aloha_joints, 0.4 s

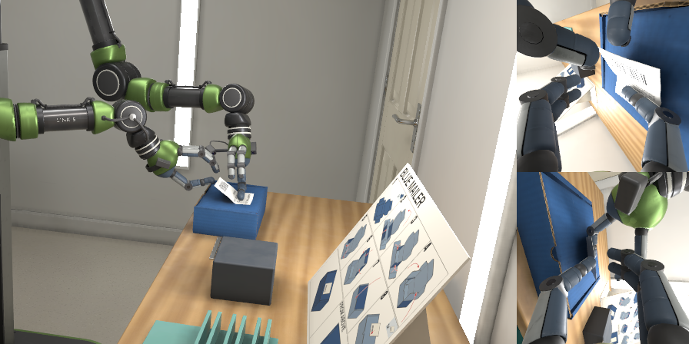R joints -32 -15 108 -9 -59 22, 512 -14 122, 93 25 -26, 27 -1 96, 16, tips 0 -19 146, 12 15 147, -12 14 146. L joints -13 14 81 15 -81 -77, 583 -32 107, 14 -84 -52, 13 54 -83, 59, tips 0 37 145, 12 -39 147, -12 -39 147. Torso joints 697. Base. Camera 722 -1307 503, -7 96 -27, 99 10 9
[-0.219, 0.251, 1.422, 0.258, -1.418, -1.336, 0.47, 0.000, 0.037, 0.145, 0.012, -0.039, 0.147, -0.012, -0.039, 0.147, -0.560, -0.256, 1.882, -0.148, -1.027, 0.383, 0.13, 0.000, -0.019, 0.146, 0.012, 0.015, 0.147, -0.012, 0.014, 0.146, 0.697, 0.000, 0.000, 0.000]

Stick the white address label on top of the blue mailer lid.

[-0.215, 0.253, 1.381, 0.272, -1.390, -1.353, 0.76, 0.000, 0.072, 0.141, 0.012, -0.040, 0.147, -0.012, -0.039, 0.147, -0.587, -0.423, 2.043, -0.161, -1.033, 0.412, 0.10, 0.000, -0.015, 0.145, 0.012, 0.015, 0.146, -0.012, 0.015, 0.146, 0.696, 0.000, 0.000, 0.000]
